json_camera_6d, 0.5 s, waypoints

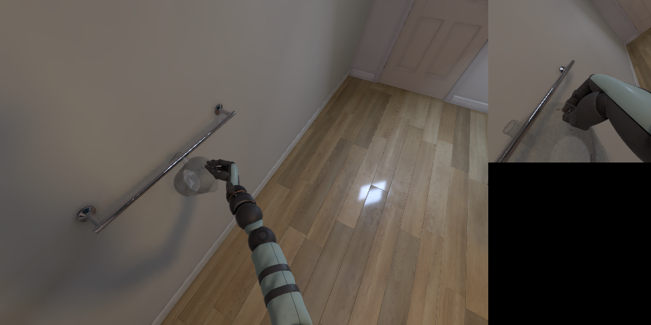R -118 11 789, -88 -27 39, 46 -67 59, 0, tips 14 41 124, 21 53 126, 5 54 125, -11 50 122, -28 49 109. Base. Head -56 48. Camera 1628, 0 -67 -74
{"arm": {"position": [-0.118, 0.011, 0.789], "rotation": [-0.098, -0.696, -0.711, 0.461, -0.665, 0.588], "gripper": 0.000, "thumb": [0.014, 0.041, 0.124], "index": [0.021, 0.053, 0.126], "middle": [0.005, 0.054, 0.125], "ring": [-0.011, 0.050, 0.122], "little": [-0.028, 0.049, 0.109]}, "base": [0.000, 0.000, 0.000], "head": [-0.982, 0.839]}

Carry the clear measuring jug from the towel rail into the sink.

{"arm": {"position": [-0.082, -0.014, 0.724], "rotation": [-0.157, -0.718, -0.678, 0.456, -0.661, 0.595], "gripper": 0.000, "thumb": [0.018, 0.067, 0.111], "index": [0.020, 0.037, 0.119], "middle": [0.005, 0.047, 0.122], "ring": [-0.011, 0.044, 0.119], "little": [-0.029, 0.049, 0.109]}, "base": [0.000, 0.000, 0.000], "head": [-0.982, 0.839]}
